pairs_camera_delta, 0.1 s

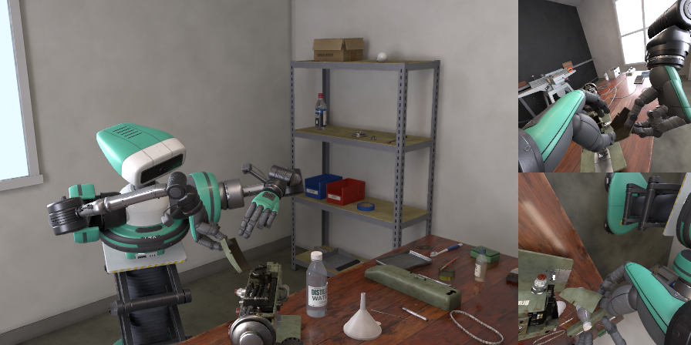R -91 201 1532, 87 48 4, -37 60 70, 0, tips 15 35 125, 22 48 123, 7 47 122, -10 43 55, -22 42 51. L -36 165 1515, -43 90 -9, 5 13 99, 36, tips 15 -21 124, 24 -72 126, 6 -72 125, -10 -40 67, -21 -39 59. Camera 794, -2 -97 -23

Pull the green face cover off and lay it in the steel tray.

R: position x=-6 y=-5 z=-4 rotation rx=-6.0 ry=-6.4 rz=-3.0 thumb thumb_x=-1 thumb_y=+22 thumb_z=-8 index index_x=-1 index_y=-8 index_z=-3 middle middle_x=-2 middle_y=-7 middle_z=-4 ring ring_x=+0 ring_y=+0 ring_z=+0 little little_x=+0 little_y=+0 little_z=+0 | L: position x=-11 y=-7 z=-16 rotation rx=+1.1 ry=+6.3 rz=-5.1 grip=+1 thumb thumb_x=+0 thumb_y=+0 thumb_z=+0 index index_x=+0 index_y=+0 index_z=+0 middle middle_x=+0 middle_y=+0 middle_z=+0 ring ring_x=+0 ring_y=+0 ring_z=+0 little little_x=-1 little_y=+0 little_z=+0
